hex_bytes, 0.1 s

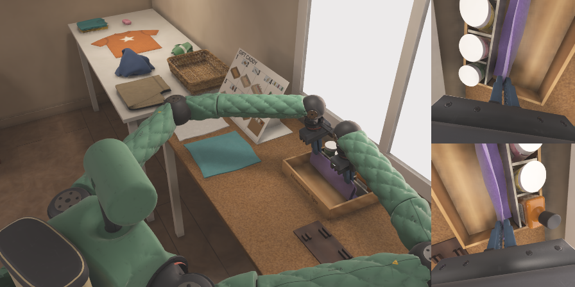R 426 954 1076, 19 98 8, 89 -21 39, 6. L 351 955 1248, 19 98 8, -90 21 -39, 6. Base. Camera 1057, -2 59 81, 100 4 0

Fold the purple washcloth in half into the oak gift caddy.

7FF7B8822800800800EED80584A824800800800EEC800800800
